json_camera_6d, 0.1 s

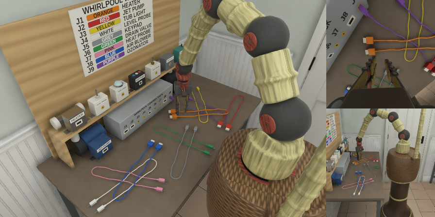R 105 5 1325, 0 77 64, 100 -4 4, 27. Base. Camera 1777, -1 -77 -64
{"arm": {"position": [0.105, 0.005, 1.325], "rotation": [-0.052, -0.642, 0.765, 0.999, -0.037, 0.037], "gripper": 0.027}, "base": [0.000, 0.000, 0.000]}

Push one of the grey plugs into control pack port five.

{"arm": {"position": [0.117, 0.034, 1.292], "rotation": [0.200, -0.624, 0.755, 0.980, 0.123, -0.157], "gripper": 0.027}, "base": [0.000, 0.000, 0.000]}
